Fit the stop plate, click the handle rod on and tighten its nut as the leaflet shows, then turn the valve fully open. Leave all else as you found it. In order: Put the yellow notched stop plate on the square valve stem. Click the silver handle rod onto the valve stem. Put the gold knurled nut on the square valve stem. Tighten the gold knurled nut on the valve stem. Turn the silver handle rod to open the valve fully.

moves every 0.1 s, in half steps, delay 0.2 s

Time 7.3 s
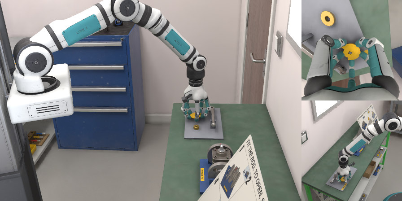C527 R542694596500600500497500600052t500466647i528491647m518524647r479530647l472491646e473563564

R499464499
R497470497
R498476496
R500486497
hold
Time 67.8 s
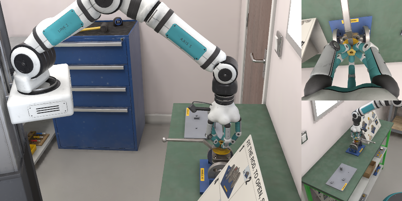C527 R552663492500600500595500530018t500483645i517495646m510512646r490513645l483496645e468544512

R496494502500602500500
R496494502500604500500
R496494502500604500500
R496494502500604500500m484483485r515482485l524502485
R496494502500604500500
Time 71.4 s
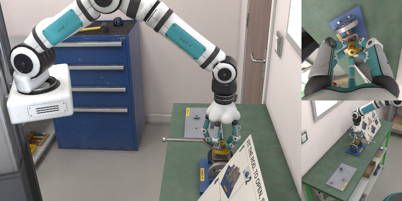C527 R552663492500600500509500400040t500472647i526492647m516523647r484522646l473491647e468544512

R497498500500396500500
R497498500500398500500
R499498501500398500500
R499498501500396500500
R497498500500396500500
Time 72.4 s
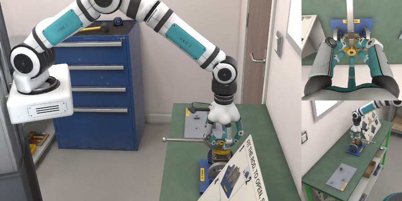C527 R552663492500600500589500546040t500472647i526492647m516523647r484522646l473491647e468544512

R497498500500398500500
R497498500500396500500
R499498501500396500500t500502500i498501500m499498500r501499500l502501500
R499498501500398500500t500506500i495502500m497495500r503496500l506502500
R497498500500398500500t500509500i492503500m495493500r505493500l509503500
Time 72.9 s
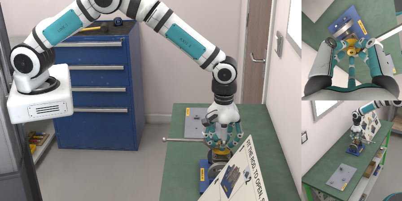C527 R552663492500600500500500600040t500472647i526492647m516523647r484522646l473491647e468544512

R497498500500396500500t500505500i495501500m497496500r506491500
R497498500501402499500t500505500i495501500m496496500r503496500l506502500
R497498500501436499500r502498500
R499498499500482500500t500509496i488504494m493490494r506492494l511504494
R497498500500536500500t500516490i478507486m487482486r513482486l522507485
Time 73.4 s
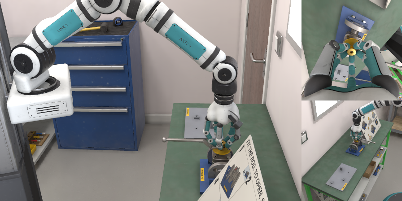C527 R552663493500600500418500557024t500480647i520494647m512517647r489515647l481494647e468544512

R497496500500580500500t500517490i477507485m487481485r514481484l523507484
R497496500500600500500t500514491i480506487m488485488r512483487l521505487
R497494500500604500500t500515491i479507486m487484487r513483487l522505486
R497494500500604500500m486484487l522504486
R497494500500602500500t500516490i478507485m486484486r513482486l523504485
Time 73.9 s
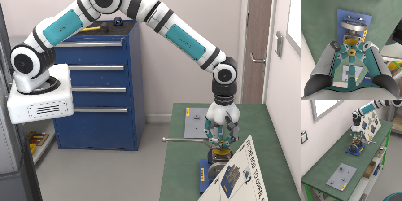C527 R552663492500600500446500584018t500483646i517495646m510513645r490513645l484496646e468545512

R497494500500602500500
R497494500500604500500
R497494500500604500500t500516490m485483486r514481485l524505484
R497494500500604500500i477506485
R497494500500604500500t500517490
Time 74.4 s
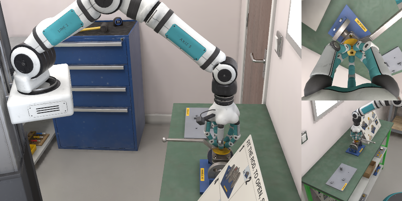C527 R552663492500600500531500595018t500483646i517495645m510513645r490513645l484496646e468544512

R497494500500602500500l524504484
R497494500500602500500
R497494500500604500500
R497494500500604500500
R497494500500604500500
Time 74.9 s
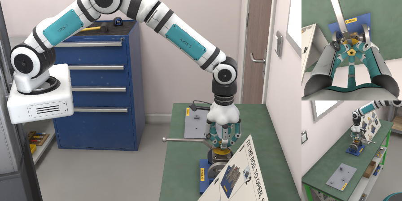C527 R552663492500600500599500517018t500483646i517495645m510513645r490513645l484496646e468545512

R496494502500604500500t500516490i477505485m484484486
R496494502500602500500
R497494500500602500500
R497494500500604500500
R496492502500604500500
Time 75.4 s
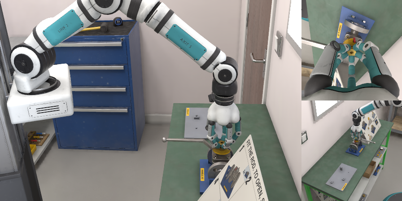C527 R552663492500600500569500427018t500483646i517495645m509514645r490513645l484496646e468545512

R496492502500604500500
R496494502499604499500
R496492502499602499500
R499492501500602500500t500515491i479505487m486485488r513483487l522503486
R499492501500604500500t500507497i490502495m493493495r506492495l511502495
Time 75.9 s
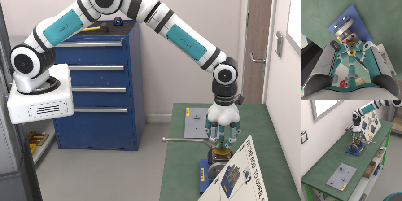C527 R552663492500600500477500403018t500483646i517495645m509513645r490513645l484496646e468545512

R497492500500604500500t500499500i500500501m500499500r500499500l501500500
R497494500500604500500i501500500m500501500r500500499l499500500
R499494501499604499500t500500499m500501499r500500499
R499496501499580499500t500500499i500500499m500501499r500500499l500500499
R497498500500538500500t500499499i502500499m500501499r499501499l500499499
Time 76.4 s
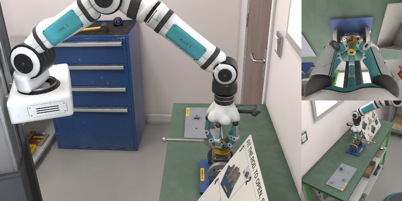C527 R552663492500600500406500466021t500481646i518494647m511514646r489515646l482495647e468545512

Rt500494500i506498500m502504500r496505500l495497499
Rt500491500i508497500m505507500r494507500l491495499
Rt500492501m504506501r496506501l493496500
Rt500496501i503498501m503504501l496498501
Ri501499501r499502501
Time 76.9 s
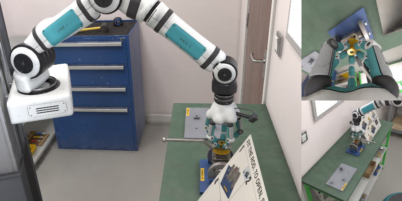C527 R552663492500600500400500502032t500476646i523493646m513519646r486519645l477493645e468544512

R499500501500494500500
R499500501500460500500
R497498500500420500500
R497498500500402500500
R497498500500398500500
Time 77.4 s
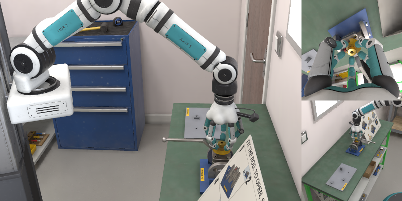C527 R552663492500600500400500495040t500472647i526491647m516522646r484522646l473491646e468545512

R497498500500396500500
R497498500501396499500
R497498500501396499500
R499498499500398500500
R500498500500398500500
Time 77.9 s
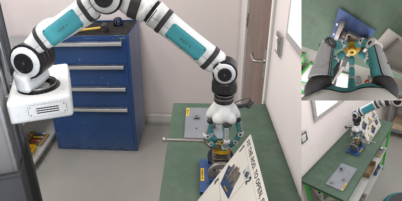C527 R552663493500600500453500412040t500472647i526491647m516522646r484522646l473491646e468544512

R499498501500396500500
R497498500500396500500
R497496500500398500500
R497498500500398500500
R497498500500396500500
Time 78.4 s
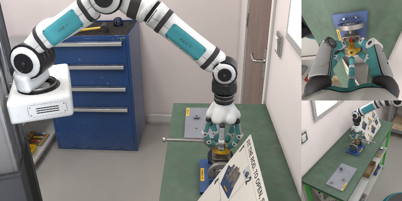C527 R552663493500600500548500412040t500472647i526491647m516522646r484522646l473491646e468545512

R497498500500396500500
R499498499500398500500
R499498499500398500500
R499498501500396500500
R499498501500396500500
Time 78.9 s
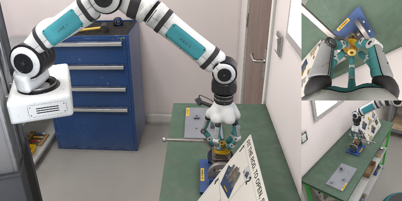C527 R552663492500600500600500491040t500472647i526491647m516522646r484522646l473491646e468545512

R497498500500398500500
R497498500500398500500
R497498500500396500500
R497498500500396500500
R497498500500398500500
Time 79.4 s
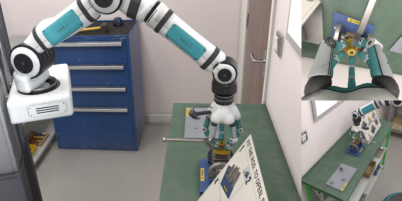C527 R552663492500600500570500571040t500472647i526491647m516522646r484522646l473491646e468545512

R497498500500398500500t500501500i499501500
R497498500500396500500t500504500i496502500m498497500r502497500l503501500
R499498501501396499500t500508500i493503500m496494500r504495500l507502500
R500498500501396499500t500510500i490503500m494492500r506492500l510503500
R499498499500398500500t500505500i495501500m497496500r503496500l505502500
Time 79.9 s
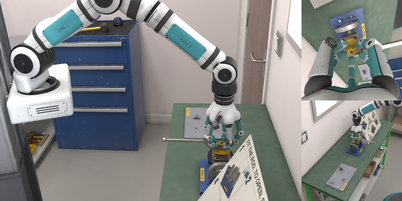C527 R552663492500600500479500598040t500472647i526492647m516522646r484522646l473491646e468545512

R497498500500422500500t500505500i495501500m497496500r503496500l505502500
R497498500500462500500t500503498i495501497m497496498r502497498l504502498
R497496500499514499500t500510494i485505491m491488492r508489492l514505492
R497498500499564499500t500512493i482505489m490486490r510487491l517506490
R497496500500594500500t500511494i484504491m492489492r508489492l515504491
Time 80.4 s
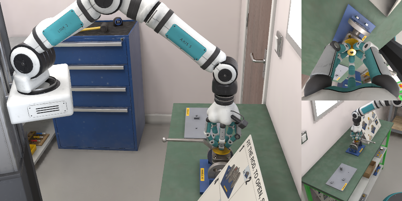C527 R552663492500600500413500549022t500481647i518495648m511515647r489516647l482494647e468545512

R497494500500604500500t500513492i480505488m489486489r510486490l519504488
R497494500500604500500t500517491i476507485m486482486r513482487l523505485
R497494500500602500500t500518489i475507483m485481484r514481485l525505483
R497494500500604500500i475507483
R497494500499604499500t500517490m486482485l525505484
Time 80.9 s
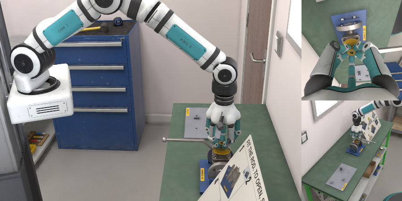C527 R552663492500600500475500597018t500483646i516496646m510513645r490514645l483495646e468545512

R497494500499604499500i476506484r514482486l524505484
R497494500500604500500
R497494500500602500500i476505484m486483486r513483486l524504484
R497494500500602500500
R497494500500604500500
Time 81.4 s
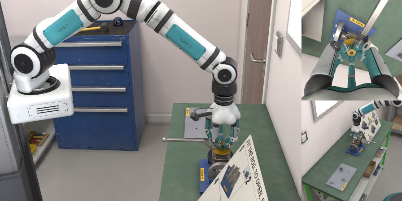C527 R552664492500600500567500574018t500483646i516496646m510513645r490513645l483495645e468545512

R497494500500604500500
R497494500500604500500t500516490i476505485r513483487l524503485
R497494500500604500500
R497494500499602499500
R497494500499602499500
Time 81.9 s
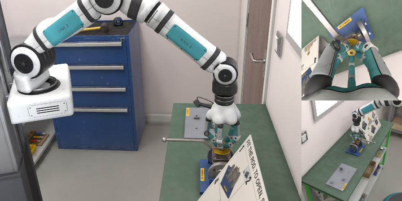C527 R552664492499600500600501495018t500483646i516496646m510513645r490513645l483495645e469545512

R497494500500604500500
R497494500500604500500
R496494502500604500500
R496494502500604500500i476504484
R496494502500602500500
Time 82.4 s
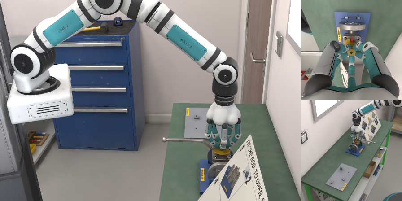C527 R552664492499600500542500409018t500483646i516496646m510513645r490513645l483495646e469545512

R496494502499602499500
R496494502499604499500
R496494502500604500500t500510495i484502492m491490493r508490493l515502492
R499494501500604500500t500502499i497501499m498498499r501498499l503500499
R499494501500604500500t500499500i501500500m500501500r500501500l499500500
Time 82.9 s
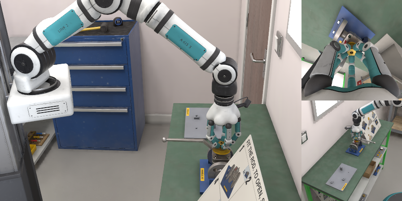C527 R552664492500600500457500410018t500483646i516496646m510513645r490513645l483495646e468545512

R497494503500602500500
R499496501500592500500t500500499i500500499m500500499r500500499l500500499
R497496500500556500500t500499499i500500499m500500499r499500499l500499499
Rt500496499i503499499m501503499r497503499l497498499
Rt500491500i509497499m504507499r494507500l492497500
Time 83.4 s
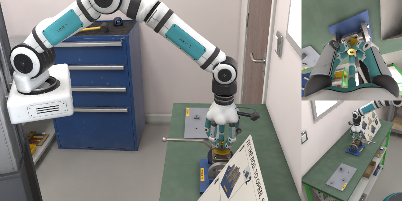C527 R552663492500600500400500493022t500481646i518495647m512515646r489515645l481495646e468545512

Rt500492501i508497501m504508501r495507502
Rt500495501m503505501l495498501
R499500501l498499501
hold
R497500500500474500500
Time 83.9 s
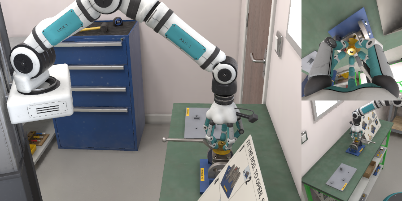C527 R552663492500600500400500501038t500473646i525492646m516521646r484521646l475492646e468545512

R497500500500432500500
R497498500500404500500
R497498500500398500500
R497498500500398500500
R497498500500396500500
